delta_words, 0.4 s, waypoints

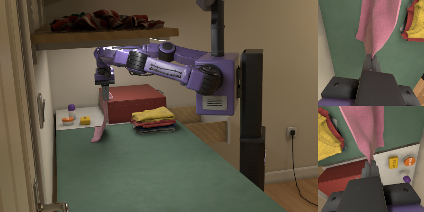R -304 397 2173, -2 99 11, -99 0 -17, 4. L -276 396 1958, 0 100 3, 99 0 16, 4. Base. Camera 1398, -1 22 97, 100 4 0

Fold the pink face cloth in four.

R near 1 tipaway 0 close 4 L right 1 near 2 tipaway 0 close 4 B480499574
